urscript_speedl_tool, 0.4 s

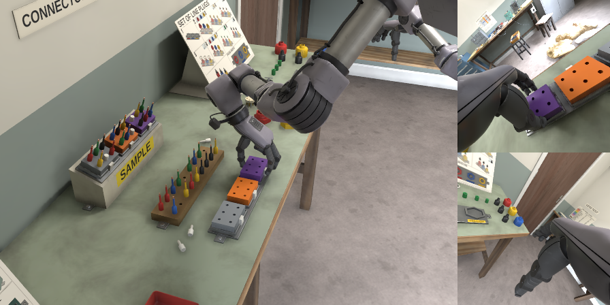R 556 644 1612, -10 97 21, -33 -23 91, 96, tips 15 -12 123, 26 105 124, 5 106 125, -16 106 122, -40 102 103. L 72 754 1047, -1 100 -1, -94 -1 35, 57, tips 15 -11 124, 24 -83 125, 5 -83 125, -12 -42 56, -28 -40 51. Base. Camera 786, 0 56 83, 100 0 0

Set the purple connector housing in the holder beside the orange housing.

speedl(in_tool([0.000, 0.000, 0.000, 0.00, 0.00, 0.00]), a=5) # right
rq_move(0) # right
set_thumb([0.000, 0.000, 0.000]) # right
set_index([0.000, 0.000, 0.000]) # right
set_middle([0.000, 0.000, 0.000]) # right
set_ring([0.000, 0.000, 0.000]) # right
set_little([0.000, 0.000, 0.000]) # right
speedl(in_tool([0.001, 0.000, 0.006, 0.00, 0.00, 0.00]), a=5) # left
rq_move(100) # left
set_thumb([-0.006, 0.086, 0.016]) # left
set_index([0.002, -0.046, 0.005]) # left
set_middle([0.000, -0.044, 0.008]) # left
set_ring([0.000, 0.000, 0.000]) # left
set_little([0.000, 0.000, 0.000]) # left
set_base([0.000, 0.000, 0.000])
